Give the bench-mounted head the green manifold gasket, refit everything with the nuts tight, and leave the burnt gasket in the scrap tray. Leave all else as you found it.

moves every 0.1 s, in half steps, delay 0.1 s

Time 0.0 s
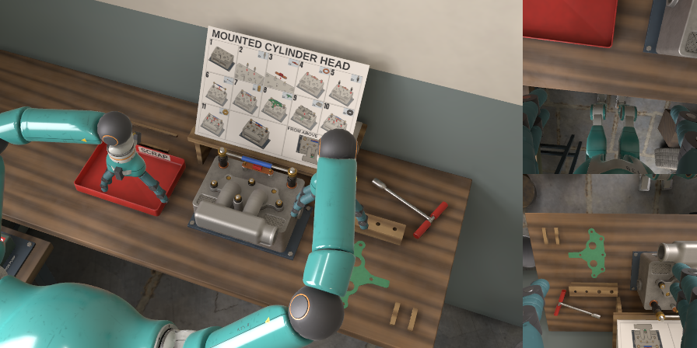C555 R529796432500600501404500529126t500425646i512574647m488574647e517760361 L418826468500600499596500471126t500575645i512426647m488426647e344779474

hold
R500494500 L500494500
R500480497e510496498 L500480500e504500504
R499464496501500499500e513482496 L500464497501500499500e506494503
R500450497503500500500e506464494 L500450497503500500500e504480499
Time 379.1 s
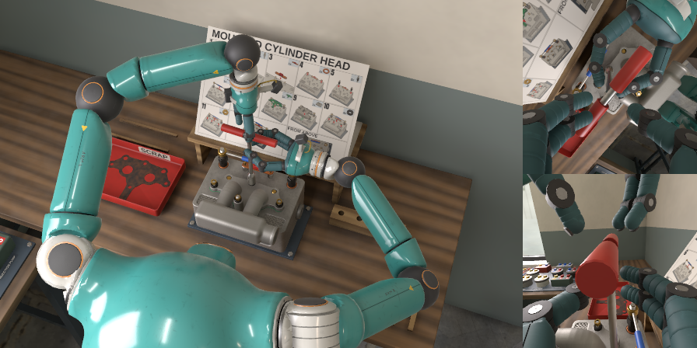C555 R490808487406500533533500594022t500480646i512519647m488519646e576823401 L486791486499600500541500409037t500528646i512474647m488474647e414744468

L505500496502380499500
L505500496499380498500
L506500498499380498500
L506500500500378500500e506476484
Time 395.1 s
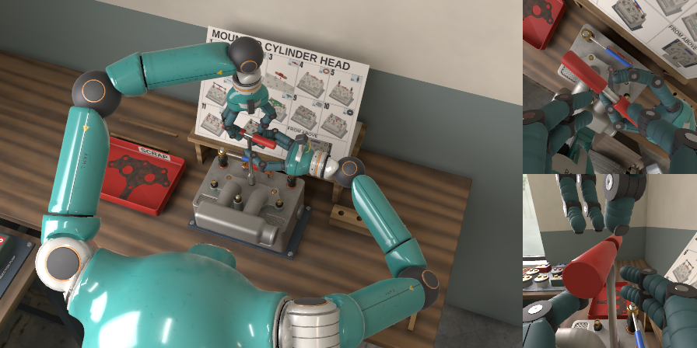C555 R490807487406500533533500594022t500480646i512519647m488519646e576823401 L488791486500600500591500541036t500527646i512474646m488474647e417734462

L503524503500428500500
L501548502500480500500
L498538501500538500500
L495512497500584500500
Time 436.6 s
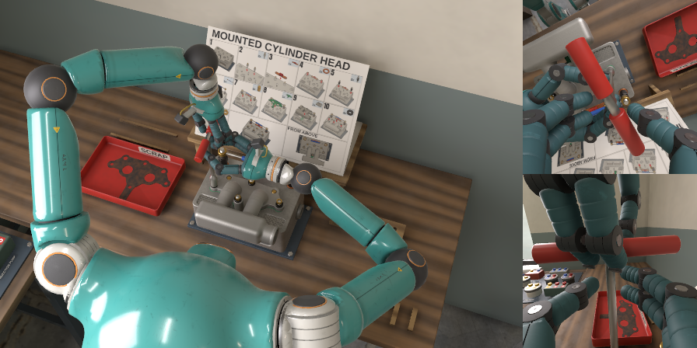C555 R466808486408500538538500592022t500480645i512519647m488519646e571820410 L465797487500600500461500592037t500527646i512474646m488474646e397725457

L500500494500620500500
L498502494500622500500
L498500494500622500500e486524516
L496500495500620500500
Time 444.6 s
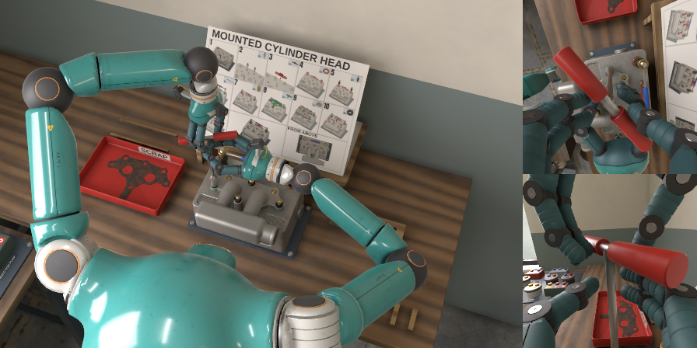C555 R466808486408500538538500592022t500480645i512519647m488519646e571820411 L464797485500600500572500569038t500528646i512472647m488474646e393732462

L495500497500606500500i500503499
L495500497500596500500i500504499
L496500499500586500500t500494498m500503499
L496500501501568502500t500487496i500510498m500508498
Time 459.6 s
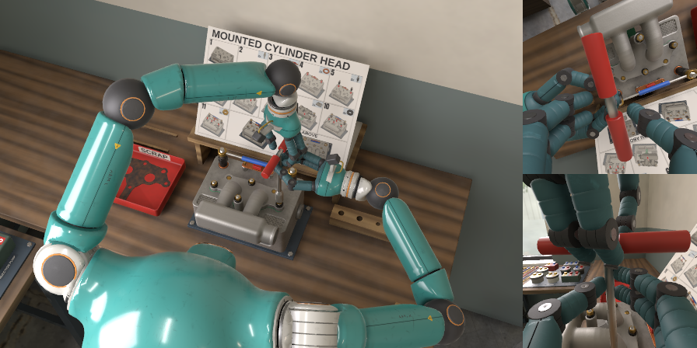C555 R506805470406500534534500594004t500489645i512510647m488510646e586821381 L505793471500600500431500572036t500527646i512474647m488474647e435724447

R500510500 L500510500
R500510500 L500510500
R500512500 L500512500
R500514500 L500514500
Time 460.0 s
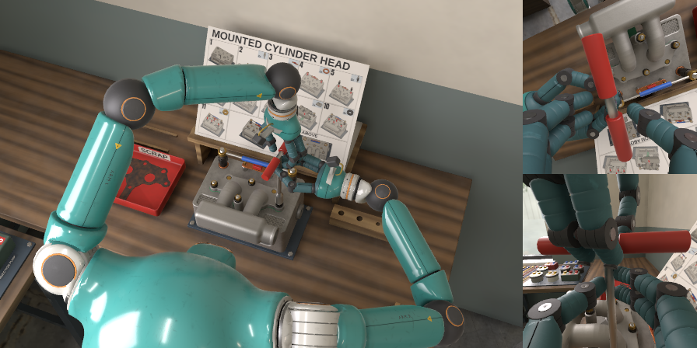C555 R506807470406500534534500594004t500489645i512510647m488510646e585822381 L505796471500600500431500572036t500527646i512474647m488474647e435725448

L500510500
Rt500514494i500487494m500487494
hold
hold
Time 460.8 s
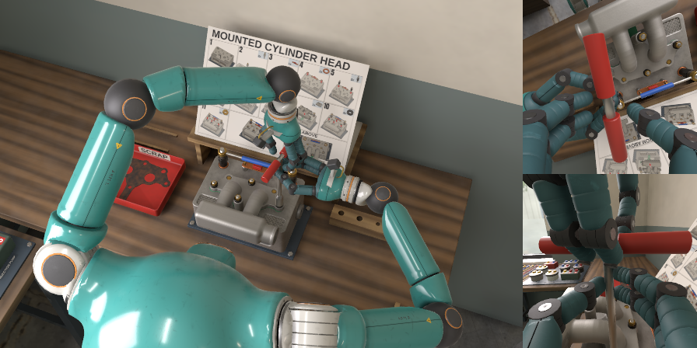C555 R507808470406500534534500594006t500488646i512510647m488510646e585823380 L505797471500600500431500572036t500527646i512474647m488474647e435725448

Rt500497499i500504500m500503500 L501502498500546500500
Rt500496499i500504500m500504500 L503500495500588500500e494512514
R500502500t500494500i500507500m500506500 L503500495500608500500
L503500495500612500500
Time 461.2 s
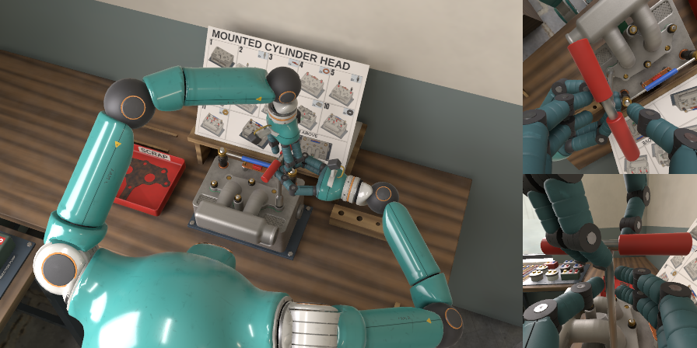C555 R507808470406500534534500594013t500484645i512514647m488514646e585823380 L506797471500600500468500595036t500527646i512474647m488474647e434727451

Ri500504500m500504500 L498502494500612500500
L498498494500610500500
L496498495500610500500
L497500497500612500500e492516517
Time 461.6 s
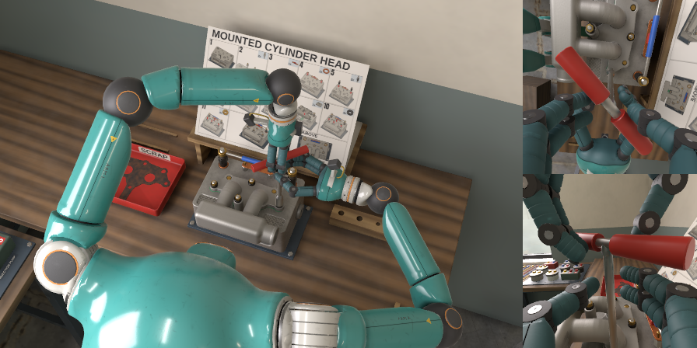C555 R507809470406500534534500594022t500480645i512519647m488519646e585823380 L506797470500600500548500588037t500527646i512473647m488474647e432732456

L497500497500612500500
L495500497500612500500
L495498497500612500500
L494500500500612500500
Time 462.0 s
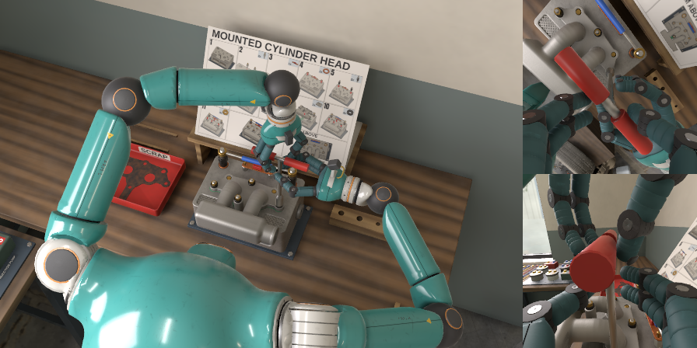C555 R507808470406500534534500594022t500480645i512519647m488519646e585823380 L505797469500600500597500523037t500527646i512473647m488474647e430737460

L494500502501612502500i500501499
L494500502501612502500e495518512
L496500501500612500500i500502499
L497498503500596500500
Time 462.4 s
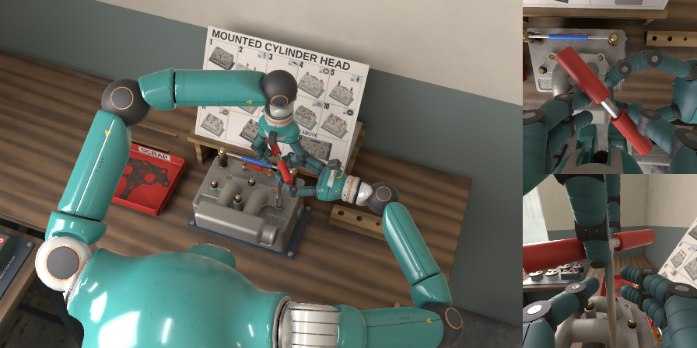C555 R507808470406500534534500594022t500480645i512519647m488519646e585823380 L503797469500600500583500444037t500527646i512473646m488474647e429741463

L501500502498516501500i500502500
L503494497500430500500
L505480496500386500500i500500501e506464477
L505466496500380500500
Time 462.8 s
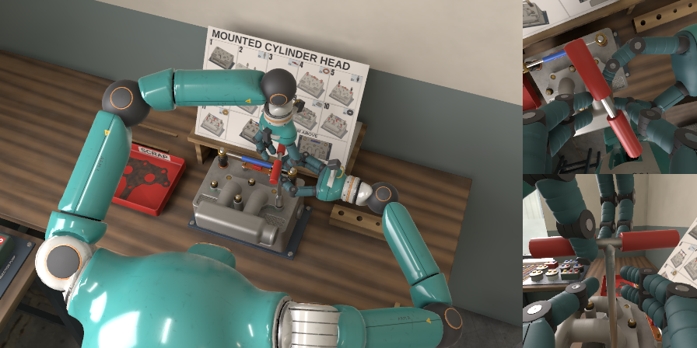C555 R507809470406500534534500594022t500480645i512519647m488519646e585823380 L504796469500600500586500450036t500527646i512475646m488474647e429739461

L506470498500380500500i500499500
L506480500500380500500
L507490502500378500500
L505496503502380499500
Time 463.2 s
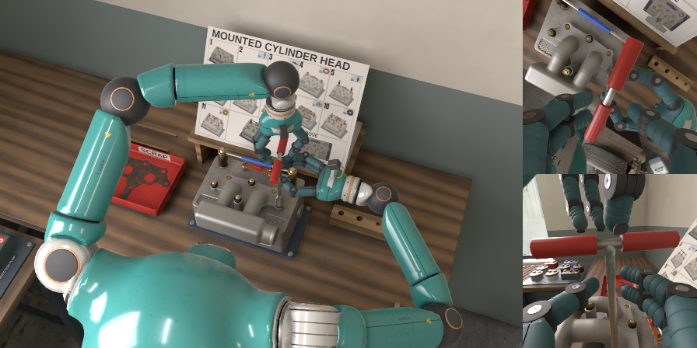C555 R507809470406500534534500594022t500480645i512519647m488519646e585823380 L505791469500600500593500536036t500527646i512474646m488474647e431733456

L505500503502378499500e507474475
L503500503500378500500
L502500506500380500500
L500502506500378500500
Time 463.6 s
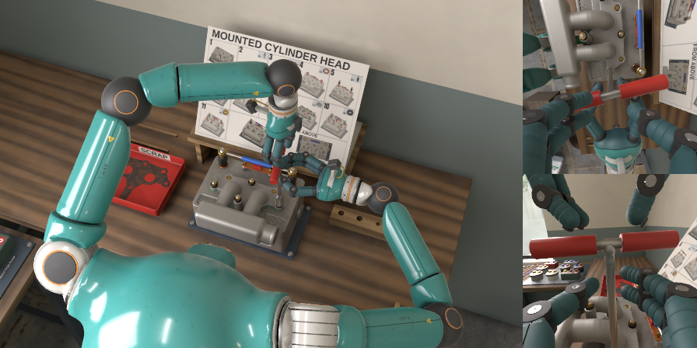C555 R507808470406500534534500594022t500480645i512519647m488519646e585823380 L506791470500600500529500596036t500527646i512474646m488474647e433728452

L500500506500380500500
L500498506500378500500e511476472
L497500505502380499500
L497504503502388499500
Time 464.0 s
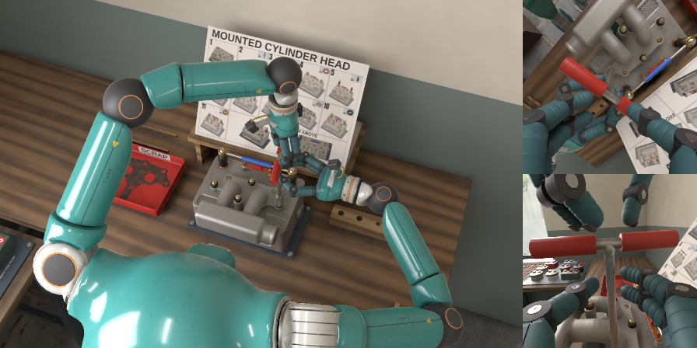C555 R507809470406500534534500594022t500480645i512519647m488519646e585823380 L506791471500600500443500582036t500527646i512474646m488474647e435723446

L496526501500430500500
L499544502500482500500
L502536499500546500500
L503514497500594500500
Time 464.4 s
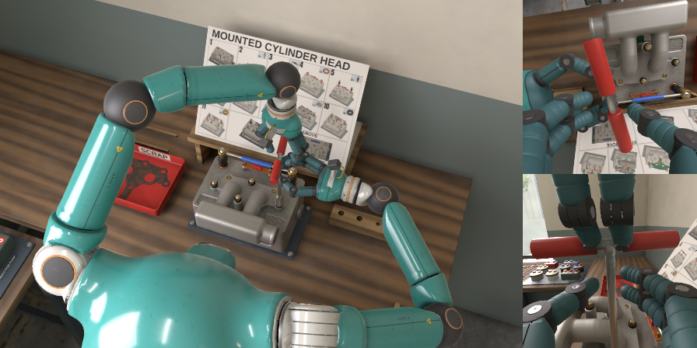C555 R507809470406500534534500594022t500480645i512519647m488519646e585823380 L505797472499600500418499557036t500527646i512474646m488474647e436724447

L503500495500616500500
L503500495500622500500
L502500493500622500500e490520524
L500500494498622501500
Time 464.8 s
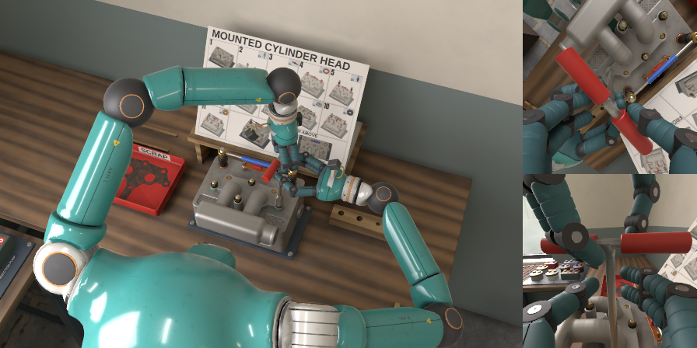C555 R507809470406500534534500594022t500480645i512519647m488519646e585823380 L506798470500600500489500599037t500527646i512473646m488474647e434729452

L498500494498620501500
L496498495500620500500
L495500495500622500500e492516517
L495500497500622500500
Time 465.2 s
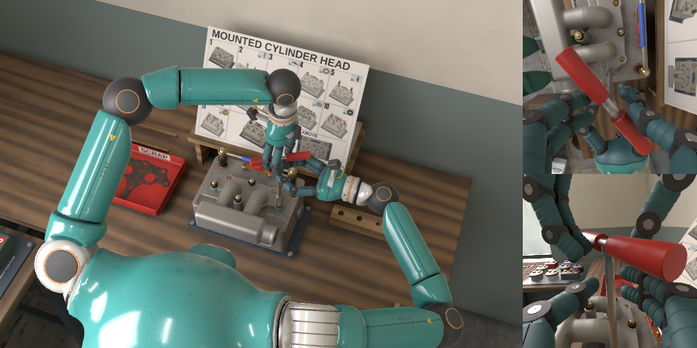C555 R507809470406500534534500594022t500480645i512519647m488519646e585823380 L505798469500600500578500562037t500527646i512473646m488474647e431734457

L495500497500622500500i500501500
L496500499500620500500
L494500500500620500500
L494500502500622500500e494520514
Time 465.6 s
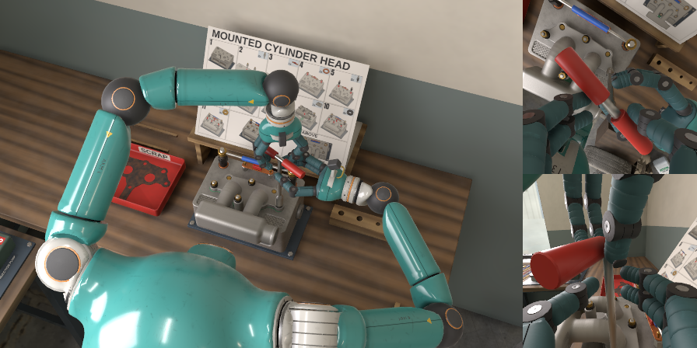C555 R507809470406500534534500594022t500480645i512519647m488519646e585823380 L504797469500600500599500488037t500527646i512473647m488474647e429739462

L495500504500620500500i500502500
L495500504501612502500
L497502503500570500500
L500498500500526500500
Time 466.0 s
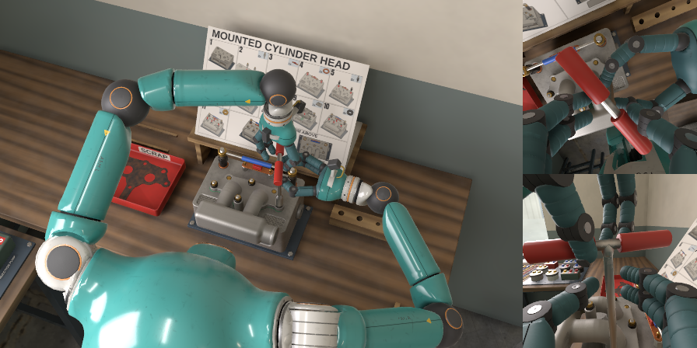C555 R507809470406500534534500594022t500480645i512519647m488519646e585823380 L503798470500600500558500419037t500527646i512474647m488474647e428743464

L500498500500504500500i500501500
hold
L500500500
L502500499500492500500
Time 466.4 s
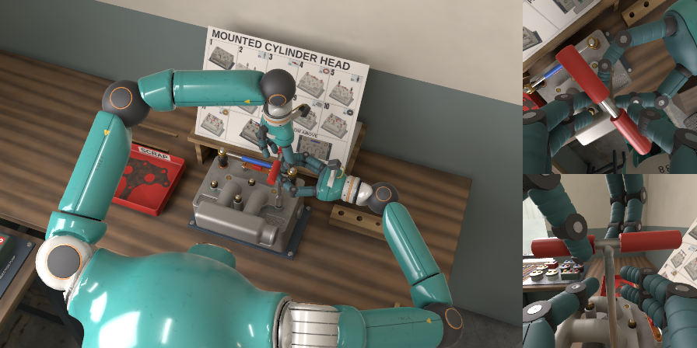C555 R507809470406500534534500594022t500480645i512519647m488519646e585823380 L503797470500600500554500416036t500527646i512474647m488474647e428743464

L503498497500450500500
L503494497500406500500
L505480496500384500500i500499500e504466478
L505468496500378500500i500499500e507460473
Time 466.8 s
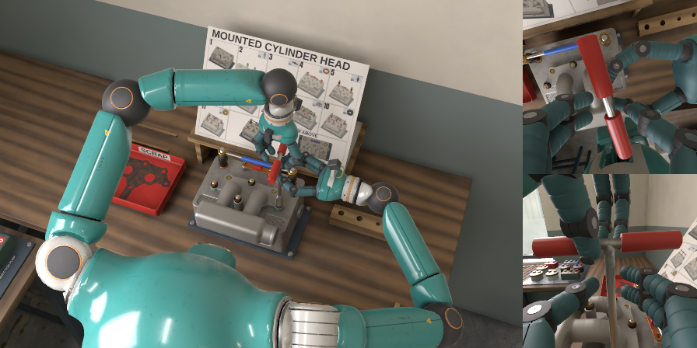C555 R507809470406500534534500594022t500480645i512519647m488519646e585823380 L504796469500600500592500460036t500527646i512474647m488474647e429739461

L506470498500380500500e507464473
L506480500500380500500
L506490500502378499500
L505498503502378499500
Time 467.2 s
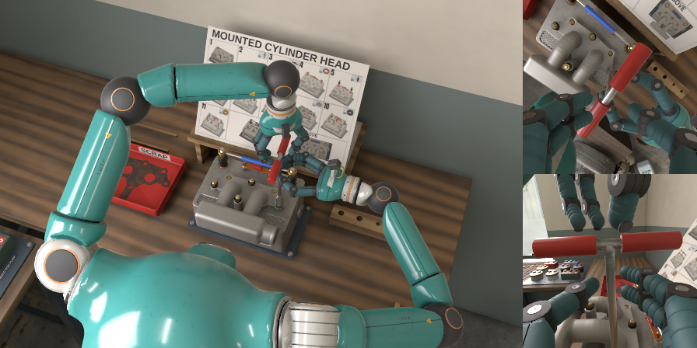C555 R507808470406500534534500594022t500480645i512519647m488519646e585823380 L505791469500600500589500546036t500527646i512474647m488474647e431732456

L504500505500378500500
L504500505500380500500
L504498505500380500500e507476473
L501500504500378500500
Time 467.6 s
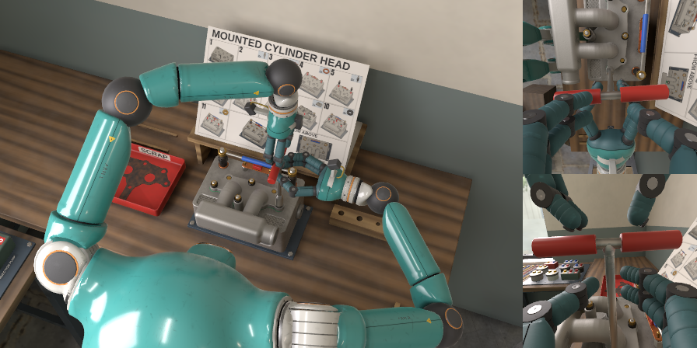C555 R507809470406500534534500594022t500480645i512519647m488519646e585823380 L506791470500600500519500598036t500527646i512474647m488474647e433728452

L499500504502378499500
L498500507500378500500
L498498507499380498500
L497504505500388500500
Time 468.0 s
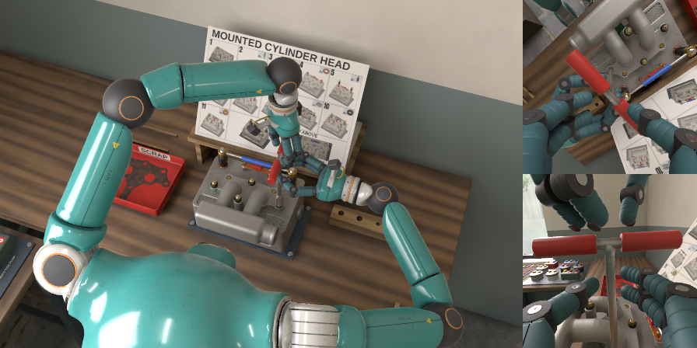C555 R507809470406500534534500594022t500480645i512519647m488519646e585823380 L506791471500600500435500576036t500527646i512474647m488474647e435724447

L496526501500430500500
L498546501500482500500
L500536500500546500500e499512513
L503512497500596500500
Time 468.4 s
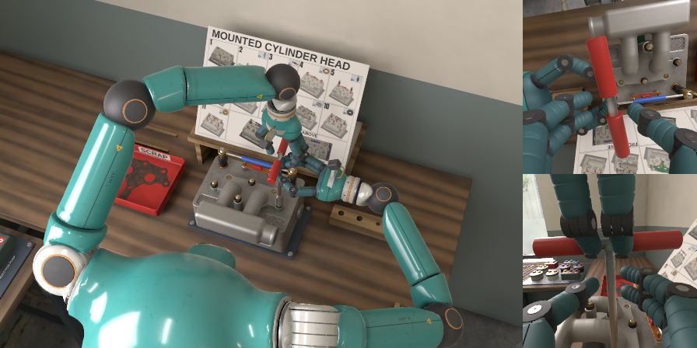C555 R507809470406500534534500594022t500480645i512519647m488519646e585823380 L505797472500600500423500564036t500527646i512474647m488474647e436724447

L505500495500618500500
L502500493500620500500
L501500496500622500500
L499500496500620500500i500501500
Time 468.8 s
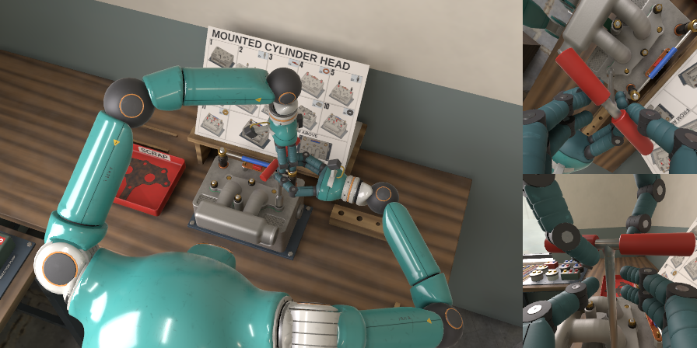C555 R507808470406500534534500594022t500480645i512519647m488519646e585823380 L506797470500600500500500600037t500527646i512473647m488474647e434729453

L498500494500622500500
L498500492500622500500e492516517
L496500495500620500500
L495500497500620500500
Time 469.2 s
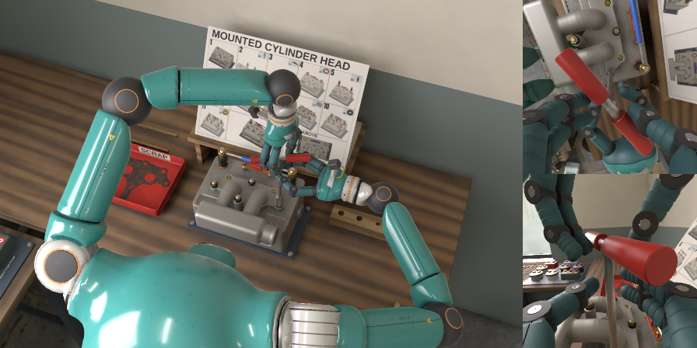C555 R507808470406500534534500594022t500480645i512519647m488519646e585823380 L505797469500600500578500562037t500527646i512473647m488474647e431733457

L494500500501620502500i500502499
L496500499500622500500
L496500499500622500500
L494500502501620502500e494520514
